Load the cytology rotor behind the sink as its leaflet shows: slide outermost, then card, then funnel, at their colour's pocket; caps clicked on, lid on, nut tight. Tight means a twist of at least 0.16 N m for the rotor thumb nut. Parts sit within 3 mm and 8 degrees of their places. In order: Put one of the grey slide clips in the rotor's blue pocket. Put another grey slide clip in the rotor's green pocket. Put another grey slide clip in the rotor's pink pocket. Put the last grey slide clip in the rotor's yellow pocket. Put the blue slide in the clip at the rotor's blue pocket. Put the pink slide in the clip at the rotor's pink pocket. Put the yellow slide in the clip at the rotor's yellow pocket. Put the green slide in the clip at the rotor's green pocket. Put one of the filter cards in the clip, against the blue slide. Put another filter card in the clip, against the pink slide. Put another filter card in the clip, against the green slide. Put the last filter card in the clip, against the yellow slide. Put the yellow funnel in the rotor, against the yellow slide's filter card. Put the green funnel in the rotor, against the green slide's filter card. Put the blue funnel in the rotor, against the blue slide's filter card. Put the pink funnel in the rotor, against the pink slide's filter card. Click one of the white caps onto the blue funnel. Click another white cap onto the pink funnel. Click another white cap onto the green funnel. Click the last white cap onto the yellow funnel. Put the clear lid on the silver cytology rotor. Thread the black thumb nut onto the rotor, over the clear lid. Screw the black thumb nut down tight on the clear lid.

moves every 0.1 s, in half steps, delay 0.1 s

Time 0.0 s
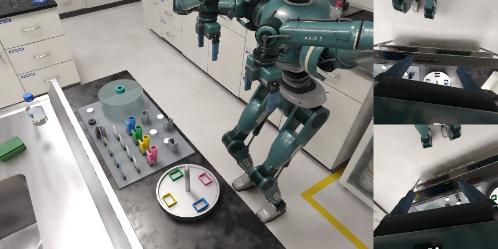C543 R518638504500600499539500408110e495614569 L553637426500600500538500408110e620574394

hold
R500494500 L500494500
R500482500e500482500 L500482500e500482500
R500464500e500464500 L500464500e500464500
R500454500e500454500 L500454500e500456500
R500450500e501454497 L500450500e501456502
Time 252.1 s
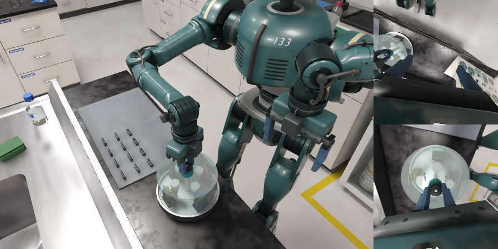C543 R496665382500600500562500578028e463618449 L556620355500600500568500426110e630558348

R500500496498506501500
hold
hold
R500500500500500500500
hold
hold
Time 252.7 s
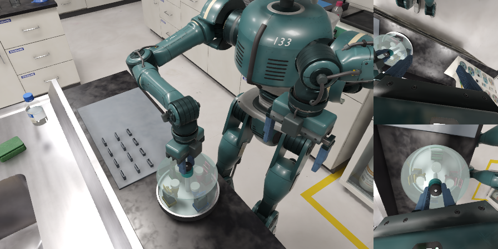C543 R496665382500600500563500578028e463618449 L556620355500600500568500426110e630558348

hold
R499500498500500500515
R500500500500500500509
hold
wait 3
R499482498500502500500
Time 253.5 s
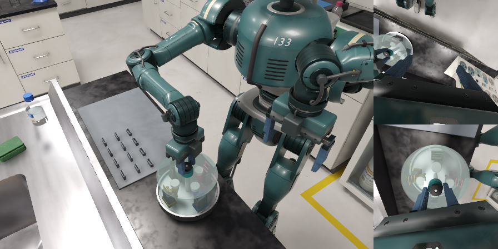C543 R496665382500600500563500578037e463618449 L556620355500600500568500426110e630558348

R501460497500502500523
R509436504500492500500
R523424512500478500500
R545436528500456500500e495448496
R567458543500436500500e495442498
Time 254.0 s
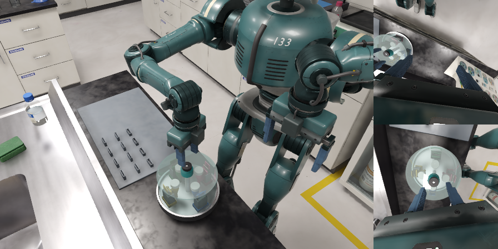C543 R499651384500600500554500584059e462608448 L555620355500600500568500426110e630557348

R581482551500422500500e498452497
R586500553500416500500
R580504549502422499500
R566504541502436499500
R545504528501458497500
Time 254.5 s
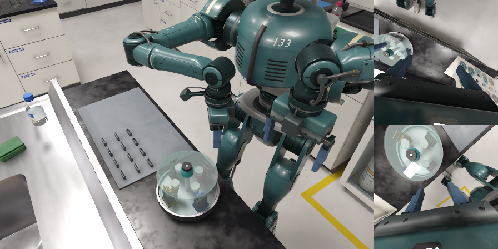C543 R521647397499600500485500599060e464603444 L556620355500600500568500426110e630558348

R521502513499478498500
R507500505500492500500
hold
hold
hold
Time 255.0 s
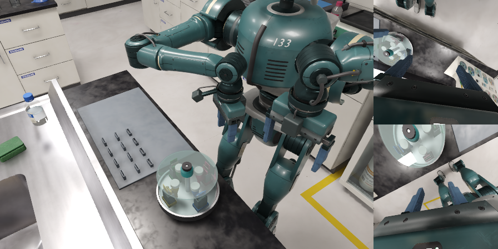C543 R525648400500600499470500595060e465603443 L556620355500600500568500426110e630558348

hold
hold
hold
hold
hold
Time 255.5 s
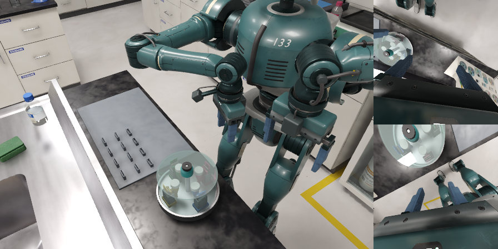C543 R525648400500600500470500595060e465603443 L556620355500600500568500426110e630558348

hold
hold
hold
hold
hold
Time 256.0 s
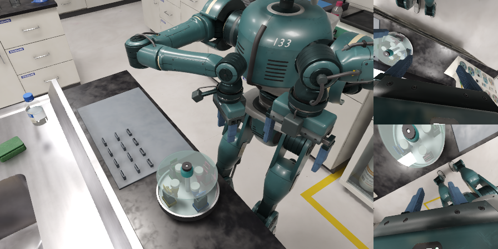C543 R525648400500600500470500595060e465603443 L556620355500600500568500426110e630558348

done
